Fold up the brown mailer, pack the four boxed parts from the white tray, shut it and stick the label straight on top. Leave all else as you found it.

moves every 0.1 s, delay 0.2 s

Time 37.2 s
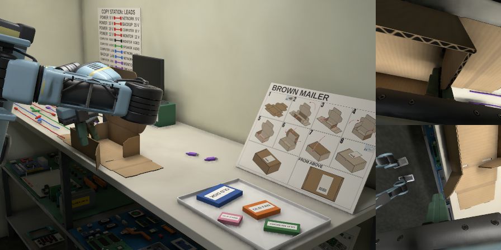C516 R421604564512599510577484561000e472558507 L414625640529593523438500578003e328559655

hold
R503518501501500498500
R505536502503500496500
R506544502504499496500
R508540502504499496500
R514525502
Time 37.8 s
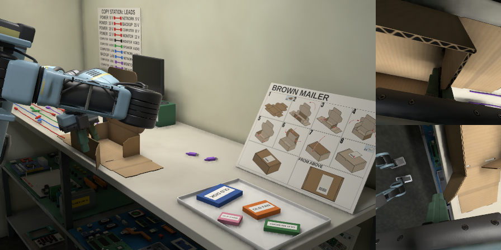C516 R422614564516598513577480561000e471564505 L414625640529593523438500578003e328559655

R520509503
R522501505
R521500505500500500514
R520500507500500500507
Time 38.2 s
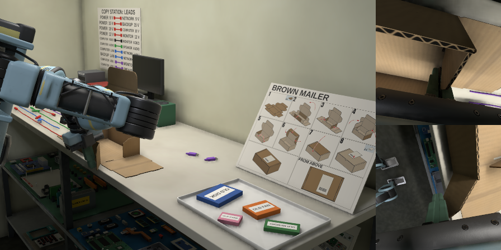C516 R430623565519597515576476561000e472566500 L414625640529593523438500578003e328559655

R519500510500500500519
R513500511498500502500
R508498511496500505540
R502495513495500507526
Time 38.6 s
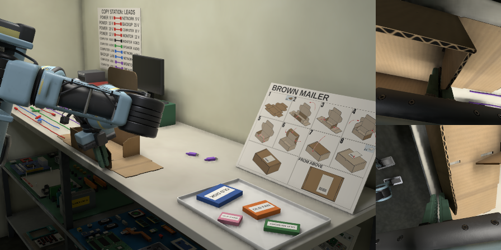C516 R437623568518597515576476561014e474564499 L414625640529593523438500578003e328559655

R498493516493500508534
R492492517492500510500
R487491519492500510507
R486493520495500506500
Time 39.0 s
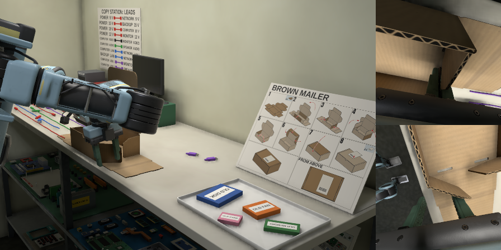C516 R437620574508600506577490562068e472562505 L414625640529593523438500578003e328559655

R486495521498500502485
R486496522
R484496521500499500475
R483497518
